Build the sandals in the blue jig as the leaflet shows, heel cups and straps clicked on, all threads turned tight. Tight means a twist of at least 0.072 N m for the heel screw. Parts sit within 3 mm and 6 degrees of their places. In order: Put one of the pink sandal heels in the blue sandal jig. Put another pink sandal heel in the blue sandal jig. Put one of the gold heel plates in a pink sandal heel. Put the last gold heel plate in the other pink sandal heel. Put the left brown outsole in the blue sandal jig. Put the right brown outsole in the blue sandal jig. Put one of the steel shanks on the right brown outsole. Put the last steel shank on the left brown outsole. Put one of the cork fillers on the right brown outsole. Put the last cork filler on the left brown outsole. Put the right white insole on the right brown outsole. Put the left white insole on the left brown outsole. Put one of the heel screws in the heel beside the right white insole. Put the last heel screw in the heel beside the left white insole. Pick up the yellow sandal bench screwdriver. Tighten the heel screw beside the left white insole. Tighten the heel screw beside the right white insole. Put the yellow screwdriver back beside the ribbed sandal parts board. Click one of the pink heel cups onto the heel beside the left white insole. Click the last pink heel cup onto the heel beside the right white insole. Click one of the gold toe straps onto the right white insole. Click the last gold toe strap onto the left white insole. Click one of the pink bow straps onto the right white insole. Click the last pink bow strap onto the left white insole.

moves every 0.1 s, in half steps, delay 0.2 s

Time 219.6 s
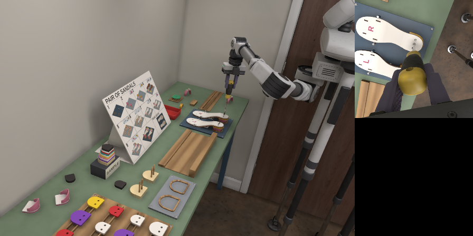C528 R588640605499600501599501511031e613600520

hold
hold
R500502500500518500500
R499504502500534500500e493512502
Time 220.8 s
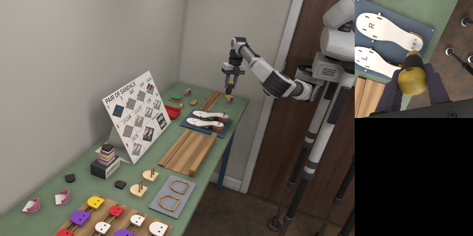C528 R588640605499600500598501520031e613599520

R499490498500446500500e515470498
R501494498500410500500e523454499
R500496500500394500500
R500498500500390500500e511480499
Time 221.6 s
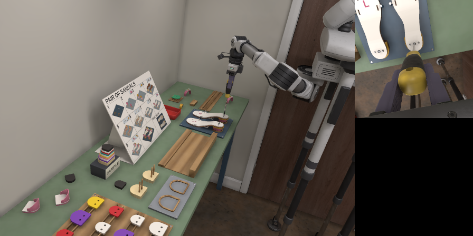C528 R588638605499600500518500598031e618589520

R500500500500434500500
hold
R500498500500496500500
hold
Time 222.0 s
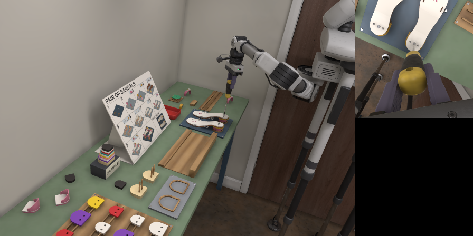C528 R589638605499600500470499595031e618589520

hold
R502508501500512500500
R502514501500528500500
R500510500500564500500
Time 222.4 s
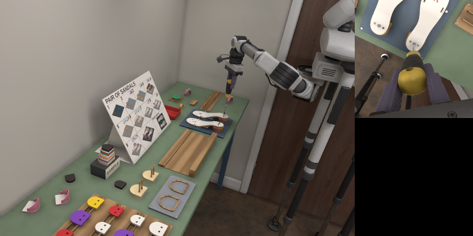C528 R589638605499600500470499595031e618589520

R500504500500600500500e478548496
R498504499500618500500
R498504499500622500500e490526499
R498504501500622500500e496510501
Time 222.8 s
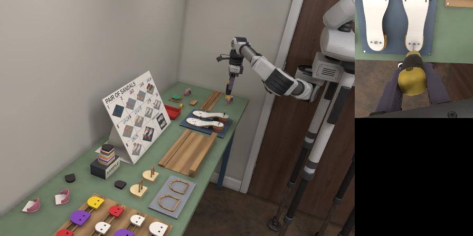C528 R589640605499600500524500597031e615596520

R500504500500620500500e502496499
R499504502500620500500e496508501
R499504502500622500500e498504499
R498504501500622500500e500500500
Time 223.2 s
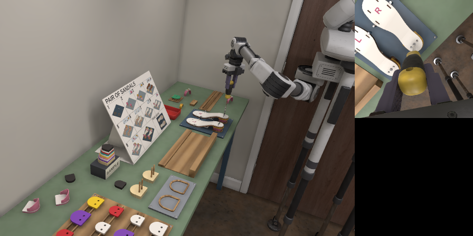C528 R588640605499600501590501543031e613599520

R499504502500622500500e501500498
R499504502500622500500e502496499
R499504502500622500500e501500498
R500504500502620501500e502500499
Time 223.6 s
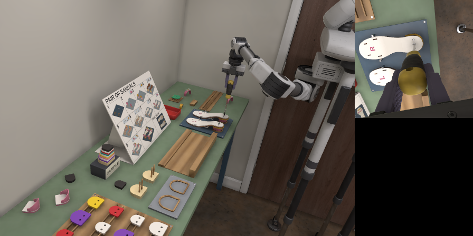C528 R588640605499600500590501457031e613600520

R500504500502620501500e499510498
R500504500502622501500e502500499
R499504502500616500500e498506499
R501504502500588500500e501500498
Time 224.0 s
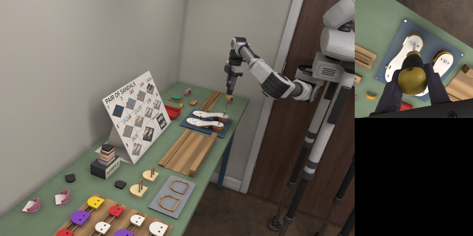C528 R589640605499600500513501401031e613600520

R500502500502560501500e507490498
R500502500502544501500
R500504500502540501500
R499504502500540500500e494514500
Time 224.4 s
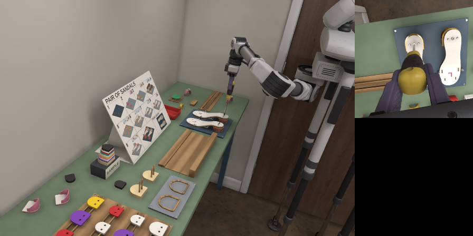C528 R589640605499600500466500406031e613599520

R499502502500536500500
R499496502502516501500
R500488500502488501500
R500488500502444501500e513472498
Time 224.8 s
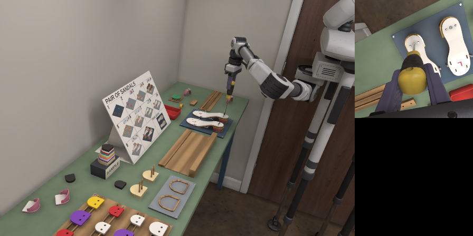C528 R589640605499600500442499418031e612601521

R500494500500404500500e521452498
R498498499500386500500e519460499
R498500499500382500500
R498500499500382500500
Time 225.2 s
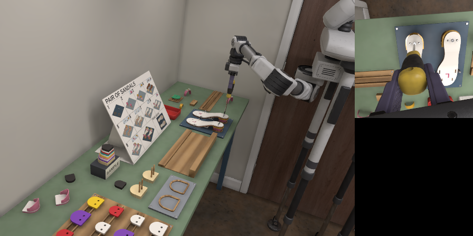C528 R589638606499600501487500401031e614596520

R499498498500382500500e511478499
R499498498500382500500e501500498
R499500498500382500500
R500500500501382498500e500500500
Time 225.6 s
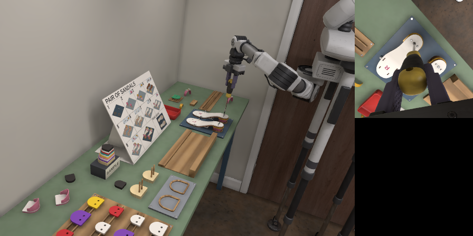C528 R588638605498600501567501426031e617590520

R501498498500382500500e501500498
R501500498500382500500e501502498
R501502498500382500500e499508498
R502500501500382500500e501500498
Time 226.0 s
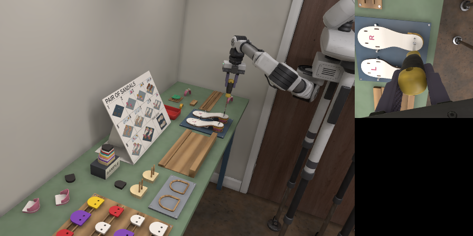C528 R588638605499600500600501503031e618590520

R502500501500382500500e500498500
R502498501501382498500e502498499
R500500500502382499500e502500499
R500500500500382500500e502496499
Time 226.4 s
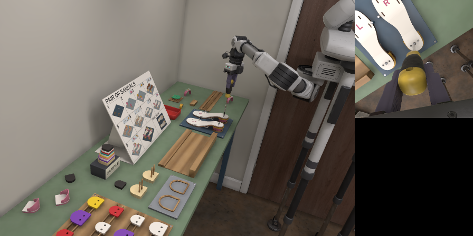C528 R589638605499600500563501578031e618590520

R502500499500382500500e498504499
R502498501500382500500e500502500
R500498500500380500500e502496501
R502500501500380500500e498504501
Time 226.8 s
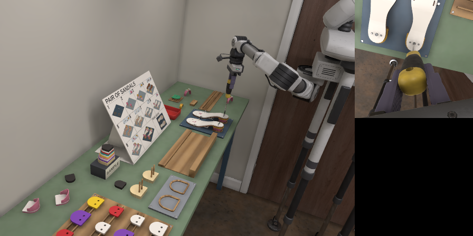C528 R589638605499600501482499598031e618590520

R501500502500390500500
R499500502502430501500
hold
R500500500500496500500
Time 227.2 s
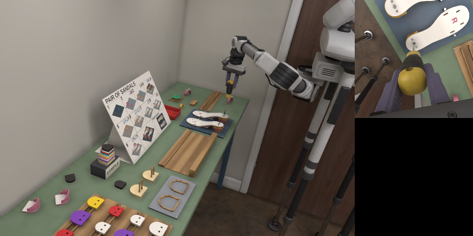C528 R589638605499600500416499555031e618589520

R500500500
hold
R502506501501510498500
R502514501501528498500
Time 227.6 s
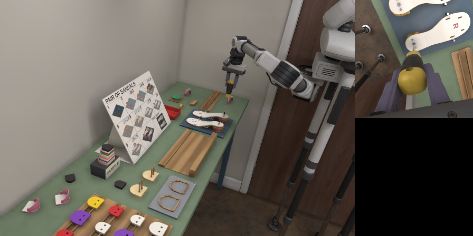C528 R589638605498600500414498550031e619588520

R500512500500564500500
R500506500500598500500
R500504500500614500500e473558500
R498504499501618498500e485532500
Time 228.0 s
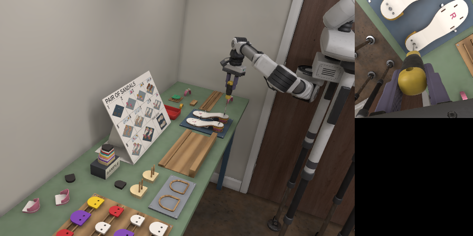C528 R589640605499600500434499575031e617592520

R498504499501618498500e494514500
R498504499500618500500e498506499
R500504500500618500500e498506499
R498504499500612500500e504492499
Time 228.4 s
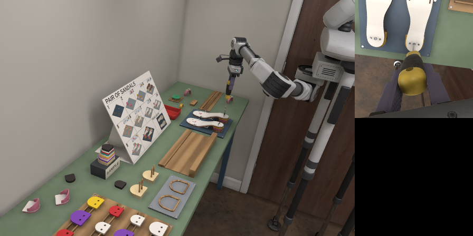C528 R589640605499600500514500599031e613599520

R498504499500586500500e504492499
R500504500500558500500
R500504500500542500500
R500504500500540500500e498506499
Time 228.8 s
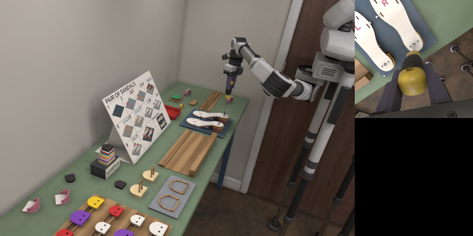C528 R589640605499600500575500567031e614599520

R498504499500540500500e507486498
R498504499500544500500e506486500
R499504502500570500500e496508501
R499504502500600500500e496508501
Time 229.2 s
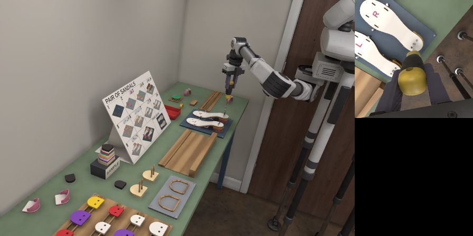C528 R589640605499600501591501542031e613599520

R499504502500614500500e500500500
R499504502500616500500e500500500
R499504502500618500500e498504499
R499504502501618498500e498504499
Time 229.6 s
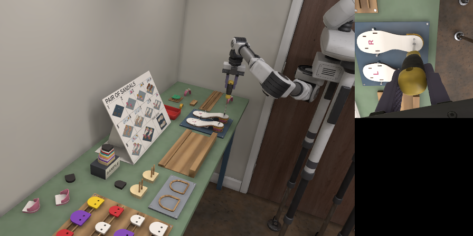C528 R589640605499600500596501472031e613599520

R500504500501618498500e502498499
R500504500502618501500e501506498
R502504501502618501500e500504500
R501504502500612500500e498504499
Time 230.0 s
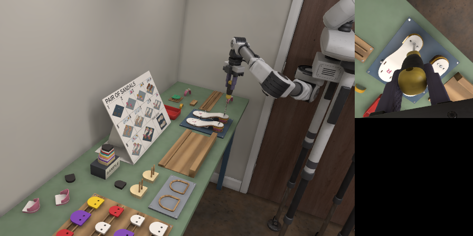C528 R589640605499600500542500409031e613599521

R499504502500586500500e496510501
R500504500501558498500e503496497
R500504500502544499500e509486497
R502504501502540501500
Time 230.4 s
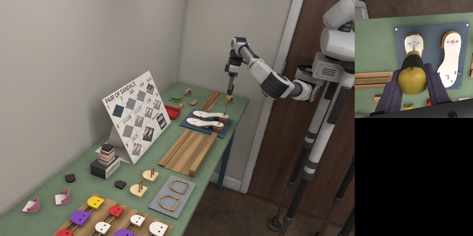C528 R589640606499600500473500404031e612600521

R502504501500538500500
R500502500501536498500
R500496500501516498500e498504499
R500488500500488500500
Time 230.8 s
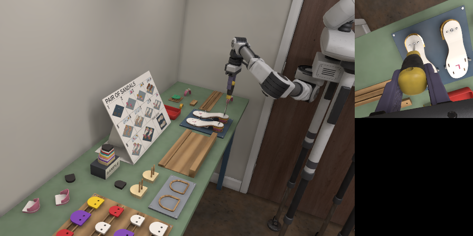C528 R589640606499600500447499415031e612600521

R500488500500444500500e513468500
R498494499500406500500e521454498
R498500499500386500500e520462497
R498500499500382500500
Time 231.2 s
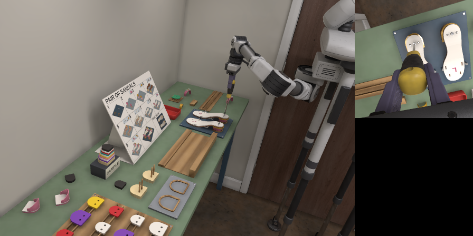C528 R589638606499600500467500406031e613598521

R498500499500382500500e511480499
R499498498500382500500
R499500498499382502500e504494499
R500500500499382502500e496510499
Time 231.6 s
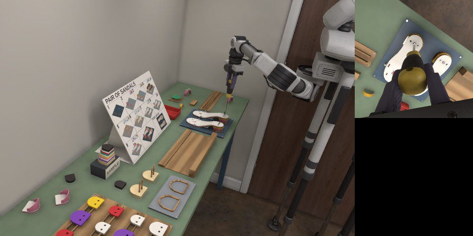C528 R588638606500600501550501413031e617591521

R500500500500382500500e498504501
R501498498501382498500e500502500
R501498498500382500500e504492499
R500500500500386500500e500500500
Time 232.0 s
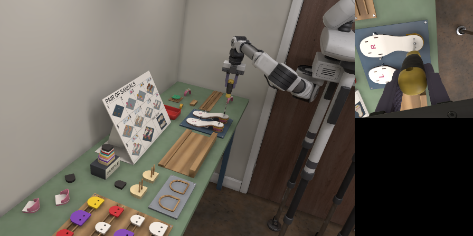C528 R588638605499600500598501482031e617590520

R500500500500414500500
R500500500500444500500e502498501
R501500498500458500500e493512502
R501500498500460500500
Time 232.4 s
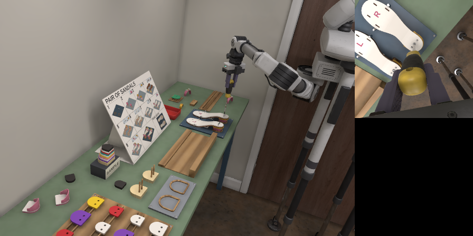C528 R588638605499600501587501550031e618590520

R500500500500460500500
R502498501500456500500
R502498501500430500500e498504499
R501500498500400500500e498504499
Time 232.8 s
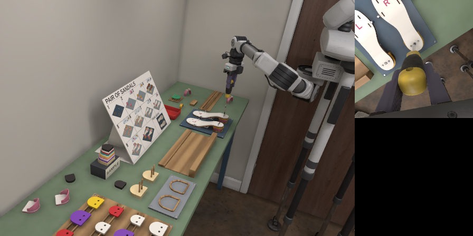C528 R589638605499600500568500574031e618590520

R500500500501386498500e500500500
R502500501501382498500e498504501
R502500501500382500500e502498499
R502500501500382500500e498504501
